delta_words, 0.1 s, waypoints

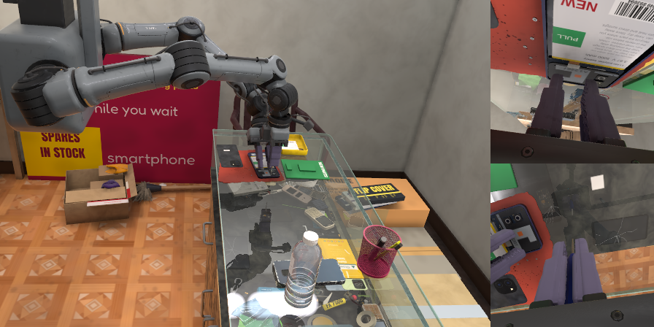R 150 662 1178, 0 100 -1, 10 -1 -99, 9. L 134 730 1268, 16 73 -66, 97 -1 23, 21. Base. Camera 1723, 5 50 87, 100 -9 0

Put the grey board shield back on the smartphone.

R right 0 tipaway 0 close 9 L right 4 down 1 near 8 tipleft 1 B500500500
